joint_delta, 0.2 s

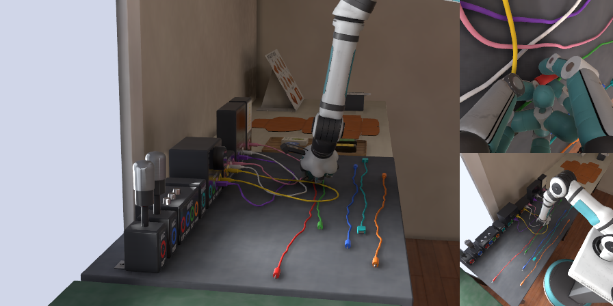R joints 10 66 104 76 -40 58, 543 -241 11, 17 -67 -73, -87 -45 21, 16, tips 0 13 126, 19 -8 148, 12 14 146, 14 -10 105, 22 8 81. Torso joints 812. Base. Camera 407 1729 519, 18 -96 -21, -98 -19 0

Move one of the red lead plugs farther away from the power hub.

R531462532513510489506t500517473i489509496m495484494r498492488l499498512 B500500500
